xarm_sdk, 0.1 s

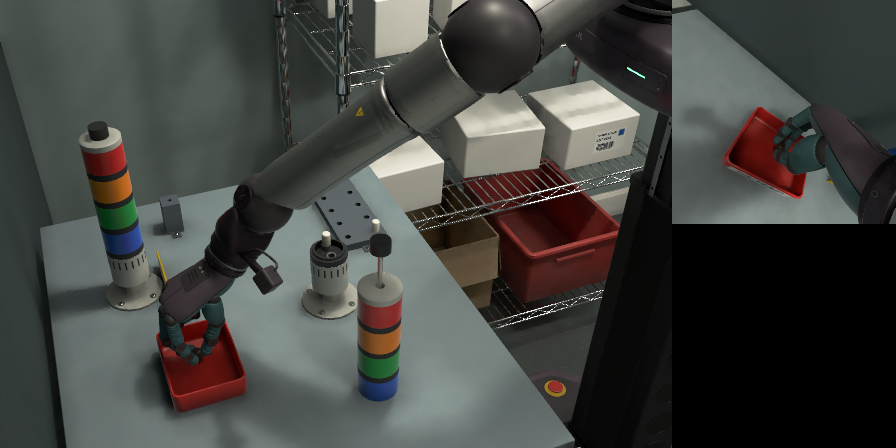R 717 -9 44, 0 0 -100, 100 0 0, 4, tips 15 37 124, 24 56 126, 6 55 125, -10 43 56, -22 42 51. Base. Camera 803 772 833, -28 -75 -60, -93 36 -2
arm.set_servo_cartesian([716.8, -8.8, 44.4, 180.0, 0.2, 89.8])
arm.set_gripper_position(32)
arm.move_thumb(14.7, 37.0, 124.1)
arm.move_index(24.5, 56.1, 126.0)
arm.move_middle(5.8, 55.1, 124.7)
arm.move_ring(-9.8, 42.7, 55.6)
arm.move_little(-22.1, 41.6, 50.6)
base.move(0.0, 0.0, 0.0)

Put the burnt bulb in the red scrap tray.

arm.set_servo_cartesian([716.4, -9.1, 28.3, 179.8, 0.2, 89.8])
arm.set_gripper_position(0)
arm.move_thumb(16.5, 47.3, 120.9)
arm.move_index(22.6, 48.6, 123.3)
arm.move_middle(6.3, 51.5, 123.2)
arm.move_ring(-9.9, 42.9, 55.4)
arm.move_little(-21.9, 41.5, 50.6)
base.move(0.0, -0.1, 0.0)
